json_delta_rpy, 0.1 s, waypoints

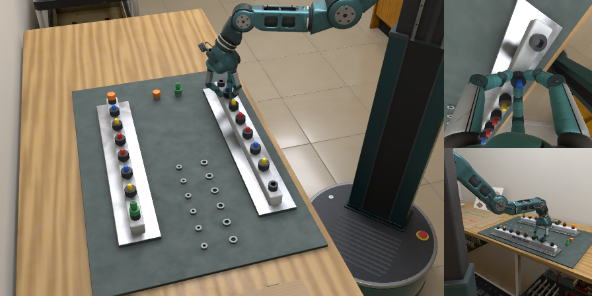R 342 -457 939, -9 7 -99, -70 71 12, 23, tips 0 -19 152, 17 10 152, -17 10 152. Base. Camera 1406 199 1804, -64 -40 -66, -54 84 0

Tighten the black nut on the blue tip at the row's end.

{"arm": {"position": {"x": 0.2, "y": -0.3, "z": 0.9}, "rotation": {"roll": 0.0, "pitch": 0.1, "yaw": -0.9}, "grip": 0.07, "thumb": {"thumb_x": 0.0, "thumb_y": -1.2, "thumb_z": 0.1}, "index": {"index_x": -0.8, "index_y": 0.1, "index_z": 0.1}, "middle": {"middle_x": -1.1, "middle_y": 0.1, "middle_z": 0.1}}, "base": {"forward": 0.1, "left": 0.0, "turn_left": 0.0}}
